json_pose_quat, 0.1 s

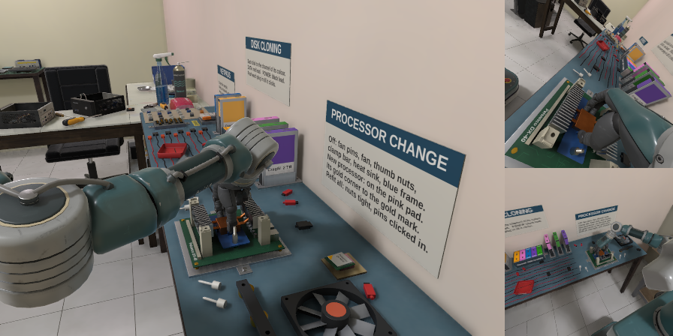R 560 -149 46, 1 3 -100, 5 100 3, 37, tips 15 21 124, 23 73 125, 6 73 125, -10 40 63, -21 39 57. Base. Camera 371 -773 429, 34 86 -38, 93 -37 -1
{"arm": {"position": [0.560, -0.149, 0.046], "rotation": [0.003, 0.027, 1.000, 0.014], "gripper": 0.037, "thumb": [0.015, 0.021, 0.124], "index": [0.023, 0.073, 0.125], "middle": [0.006, 0.073, 0.125], "ring": [-0.010, 0.040, 0.063], "little": [-0.021, 0.039, 0.057]}, "base": [0.000, 0.000, 0.000]}

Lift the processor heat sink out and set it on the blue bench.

{"arm": {"position": [0.561, -0.149, 0.067], "rotation": [0.004, 0.028, 1.000, 0.015], "gripper": 0.022, "thumb": [0.016, 0.037, 0.120], "index": [0.023, 0.064, 0.123], "middle": [0.006, 0.063, 0.122], "ring": [-0.010, 0.040, 0.060], "little": [-0.020, 0.039, 0.055]}}
